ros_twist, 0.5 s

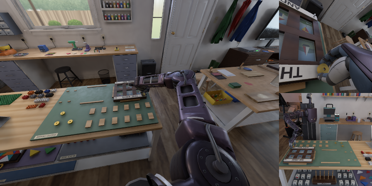R 540 -442 56, 1 0 -100, 39 -92 1, 18, tips 11 24 104, 21 53 105, 5 56 105, -9 36 47, -19 35 42. Base. Camera 117 -57 560, 59 -48 -66, -63 -77 0

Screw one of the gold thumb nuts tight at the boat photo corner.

twist: {linear: {x: -0.001, y: 0.000, z: 0.000}, angular: {x: 0.00, y: 0.00, z: -0.40}}
gripper: {position: 0.003}
thumb: {thumb_x: 0.002, thumb_y: 0.000, thumb_z: 0.000}
index: {index_x: 0.000, index_y: 0.000, index_z: 0.000}
middle: {middle_x: 0.001, middle_y: -0.002, middle_z: -0.001}
ring: {ring_x: 0.000, ring_y: 0.000, ring_z: 0.000}
little: {little_x: 0.000, little_y: 0.000, little_z: 0.000}
cmd_vel: {linear: {x: 0.000, y: 0.000}, angular: {z: 0.000}}
